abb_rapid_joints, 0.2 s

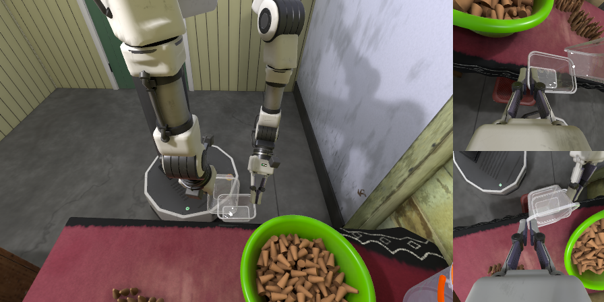R joints 99 4 94 45 -23 6, 471 -210 197, -18 31 -94, 82 57 3, 4. L joints 69 -20 63 144 -42 19, 542 -82 89, 44 -65 -62, -65 -71 28, 4. Torso joints 794. Camera 764 -406 712, -51 46 -72, 68 74 -1
T_ROB_R: MoveAbsJ [98.7,4.1,93.5,45.4,-23.3,6.2], vmax, fine, tool0;
T_ROB_R: g_MoveTo 4.2;
T_ROB_L: MoveAbsJ [68.9,-20.1,62.8,144.0,-42.1,18.5], vmax, fine, tool0;
T_ROB_L: g_MoveTo 4.3;
Set_torso [793.9];

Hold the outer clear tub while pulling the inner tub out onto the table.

T_ROB_R: MoveAbsJ [100.4,4.9,100.6,41.2,-10.5,7.9], vmax, fine, tool0;
T_ROB_R: g_MoveTo 0.1;
T_ROB_L: g_MoveTo 0.2;
